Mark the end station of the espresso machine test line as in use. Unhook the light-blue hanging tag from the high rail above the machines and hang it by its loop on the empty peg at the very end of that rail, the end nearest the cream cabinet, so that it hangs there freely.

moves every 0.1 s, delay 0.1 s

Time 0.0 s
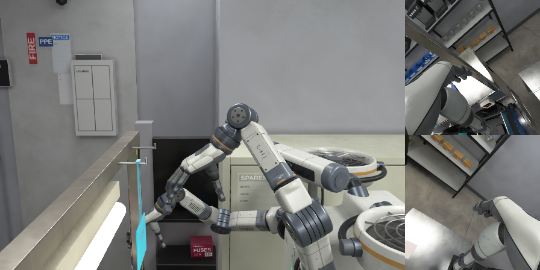C512 R450664557500600500400500501096t515488623i521606624m504606625r487607622l472604602e519657589 L497583465500600499600500499096t515512623i521394624m504394625r487393622l472396602e554584431

hold
L500500497502498502500
L501499491505495505500
L502499484508492508500
L502499477511489511500e507519472
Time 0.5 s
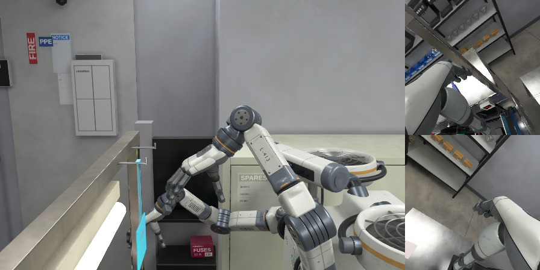C512 R450664557500600500400500501096t515488623i521606624m504606625r487607622l472604602e519657589 L497583464496600503600504503096t515512623i521394624m504394625r487393622l472396602e555585429

L502499473514486514500e505526467
L502499469516483516500e506530466
L503499469516483516500e508531469
L504499468517483517500e507533472
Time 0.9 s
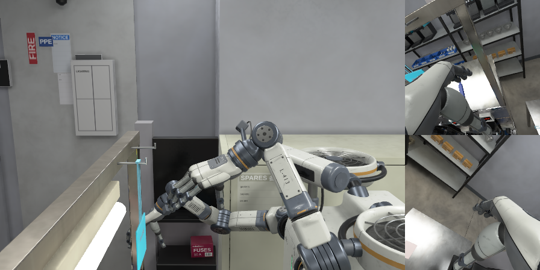C512 R450664557500600500400500501096t515488623i521606624m504606625r487607622l472604602e519657589 L497582451470593522593523529096t515512623i521394624m504394625r487393622l472396602e558595415

L503500469517483517500e506533476
L502500469517483517500e507532480
L501500470516483516500e507530484
L501500470516483516500e507528487
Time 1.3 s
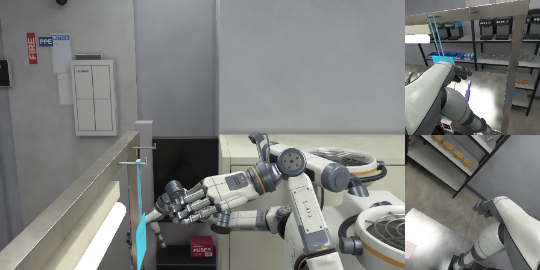C512 R450664557500600500400500501096t515488623i521606624m504606625r487607622l472604602e519657589 L497581438441574533574534558096t515512623i521394624m504394625r487393622l472396602e561610404

L500500471517483516500
L500501471517482517500
L498501472516482517500
L496501472517483517500
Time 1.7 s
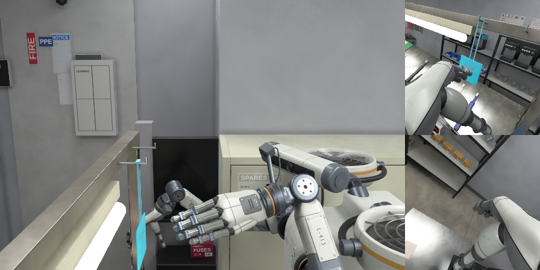C512 R450664557500600500400500501096t515488623i521606624m504606625r487607622l472604602e519657589 L496580427420551531551532580096t515512623i521394624m504394625r487393622l472396602e565622399

L495501472517483517500
L493501473517483516500
L491501476516484516500
L489501478515485515500
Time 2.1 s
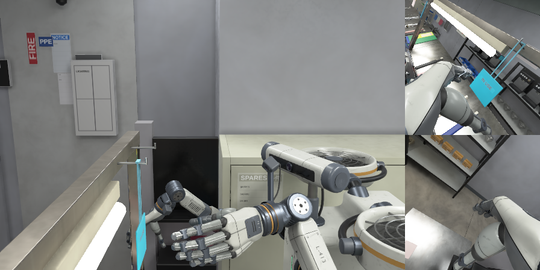C512 R450664557500600500400500501096t515488623i521606624m504606625r487607622l472604602e519657589 L493579414404522517522518596096t515512623i521394624m504394625r487393622l472396602e568629397

L490501483512487512500
L491500488509490509500
L494500493506494506500
hold
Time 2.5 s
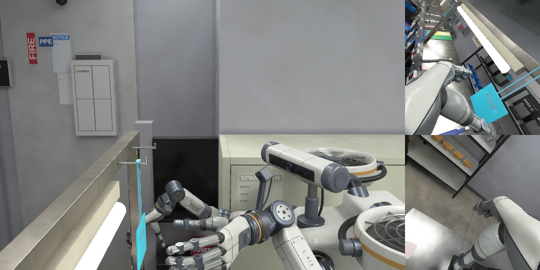C512 R450664557500600500400500501096t515488623i521606624m504606625r487607622l472604602e519657589 L488578405400501500500501600096t515512623i521394624m504394625r487393622l472396602e566630397

hold
L498500501
L485500504
L472500507
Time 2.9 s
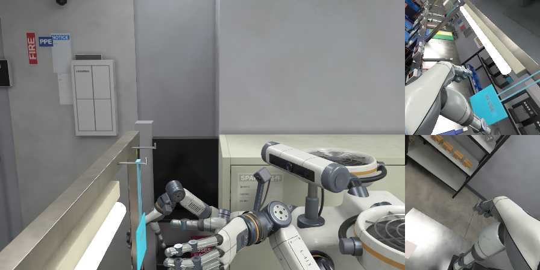C512 R450664557500600500400500501096t515488623i521606624m504606625r487607622l472604602e519657589 L487578405400500499499500600096t515512623i521394624m504394625r487393622l472396602e566629397

L469500505
L473500502r500504500l500502501
L482500499t500495501i500502501m500501500e494492503
L490500499t500497501i500503501m500503500
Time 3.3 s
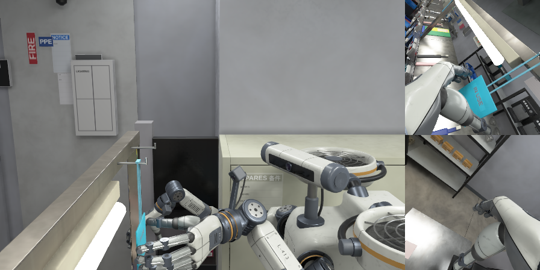C512 R450664557500600500400500501096t515488623i521606624m504606625r487607622l472604602e519657589 L475578407400500499499500600096t515512623i521394624m504394625r488395622l472397603e560625399

L496500500t500493502i500504501m500504500
Lt500501500i500501500m500502500l500501501
L499500500t500501500m500501500
Lt500496500i500505500m500506500r500506500l500502501
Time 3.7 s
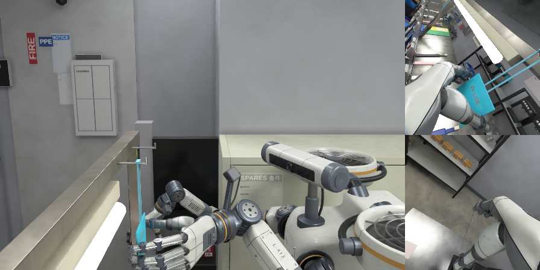C512 R450664557500600500400500501096t515488623i521606624m504606625r487607622l472604602e519657589 L473578407400500499499500600095t515507624i521398625m504397625r488397622l472398604e559624400

Lt500488500i500514500m500512500r500512500l501508504
Lt500488500m500512500r500512500l501508504
Lt500490500i500511500m500512500r500512500l500507503
Lt500503500i500499500m500512500r500499500l500510502
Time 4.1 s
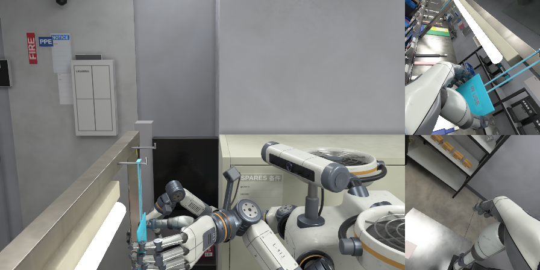C512 R450664557500600500400500501096t515488623i521606624m504606625r487607622l472604602e519657589 L473578407400500499499500600075t515499624i521409625m504409625r488408622l473406607e559624400

Lt499494501i500503501m500499500r500501500l500506502
Lt499486501i500505501m500498500r500501500
Lt500482500i500509500m500498499r500502500
Lt501485500i500509500m500501500r500502500
